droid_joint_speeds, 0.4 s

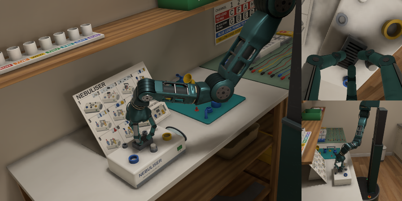R joints -69 30 78 -33 -85 -127, 314 445 115, 0 0 -100, -98 -21 0, 29, tips 0 -22 152, 20 11 152, -20 11 152. Torso joints 762. Base. Camera -642 886 827, 78 -41 -47, -52 -84 -13

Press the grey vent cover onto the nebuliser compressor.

[0.01, 0.01, -0.16, 0.00, 0.12, 0.07, 0.80, 0.000, 0.000, 0.000, 0.000, 0.000, 0.000, 0.000, 0.000, 0.000, -0.001, 0.000, 0.000, 0.000]
